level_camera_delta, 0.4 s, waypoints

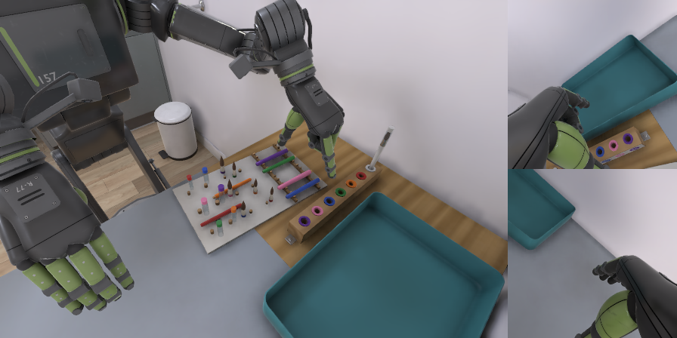R -196 325 151, 0 100 0, 70 0 -71, 96, tips 15 -12 123, 21 106 124, 4 106 125, -13 107 122, -28 104 102. L 105 326 345, 0 100 0, -70 0 71, 72, tips 15 12 123, 15 -105 124, 6 -44 75, -10 -40 67, -22 -39 60. Base. Camera 570, 2 73 69, 100 -2 0

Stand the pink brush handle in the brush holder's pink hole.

R500500499 L504518515497502502481t500487501i500514501m500501500r500500500l500500500 B500500500
